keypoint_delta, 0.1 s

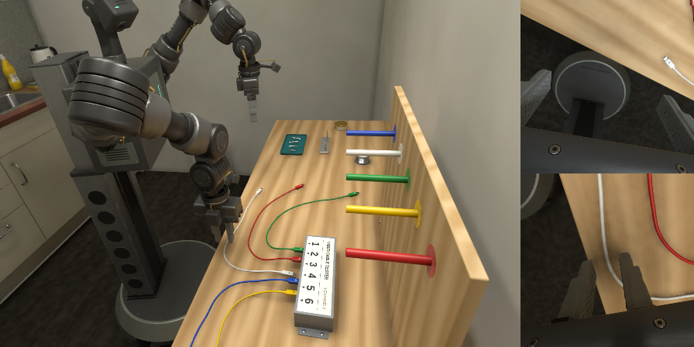R -146 572 622, 1 100 1, 97 -1 -23, 26. L -55 378 1007, 0 100 0, 2 0 -100, 110. Base. Camera 604, -5 53 85, 100 9 0

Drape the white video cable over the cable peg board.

R499518500501499499501499499 L500500500 B500500500
